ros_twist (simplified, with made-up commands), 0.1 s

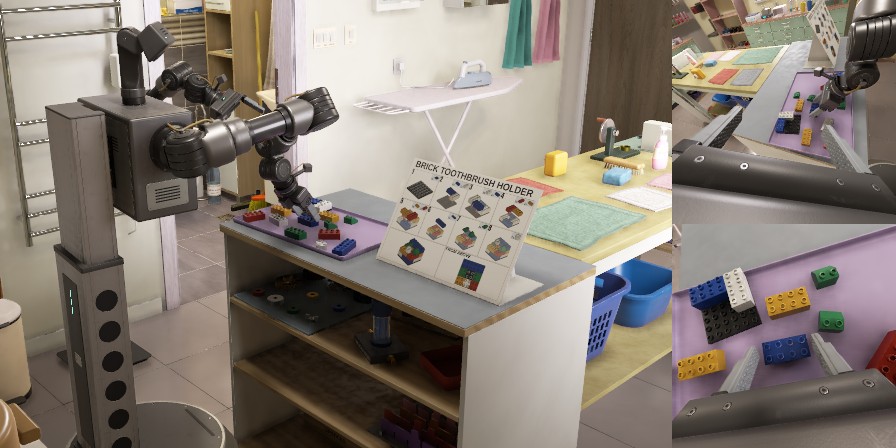R 548 -82 36, 58 6 -81, 12 -99 1, 73. L 506 166 291, 49 -75 -44, -85 -32 -42, 110. Base. Camera -842 -2090 870, 56 75 -33, 80 -60 0

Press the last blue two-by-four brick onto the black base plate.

right_twist: {linear: {x: 0.000, y: -0.003, z: -0.024}, angular: {x: 0.00, y: 0.00, z: 0.00}}
right_gripper: {position: 0.073}
left_twist: {linear: {x: 0.000, y: 0.000, z: 0.000}, angular: {x: 0.00, y: 0.00, z: 0.00}}
left_gripper: {position: 0.110}
cmd_vel: {linear: {x: 0.000, y: 0.000}, angular: {z: 0.00}}
